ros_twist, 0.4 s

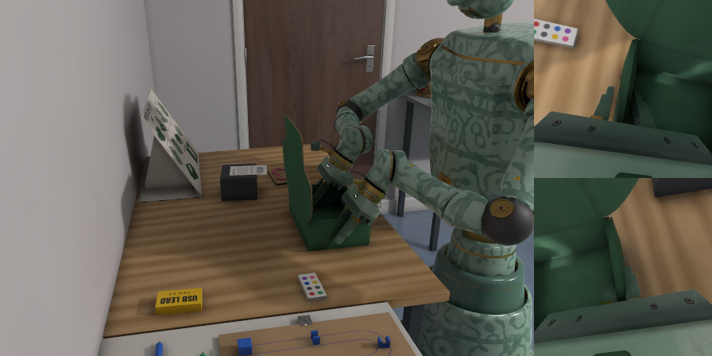R 490 -113 29, 58 -3 -81, -4 -100 1, 9. L 496 109 36, 59 -3 -81, -5 -100 0, 32. Base. Camera 844 1051 595, -17 -91 -38, -98 20 -3

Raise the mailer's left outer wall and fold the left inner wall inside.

right_twist: {linear: {x: 0.000, y: 0.000, z: 0.000}, angular: {x: 0.00, y: 0.00, z: 0.00}}
right_gripper: {position: 0.006}
left_twist: {linear: {x: 0.000, y: 0.000, z: -0.003}, angular: {x: 0.00, y: -0.01, z: 0.01}}
left_gripper: {position: 0.018}
cmd_vel: {linear: {x: 0.000, y: 0.000}, angular: {z: 0.000}}
